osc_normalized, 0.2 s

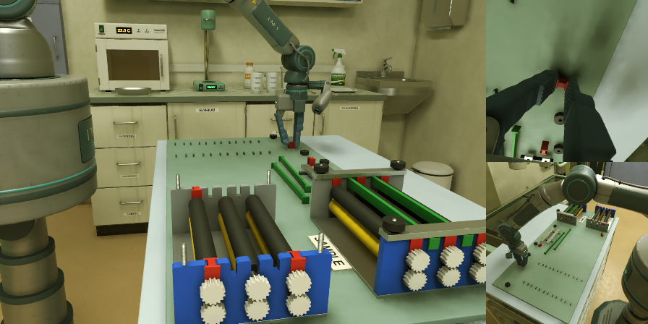R 729 151 28, 0 0 -100, 99 -11 0, 16. Base. Camera 296 -905 296, 24 93 -28, 97 -25 1

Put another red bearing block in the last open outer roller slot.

[-0.006, -0.011, 0.083, 0.000, 0.000, 0.000, 0.78, 0.000, 0.000, 0.000]
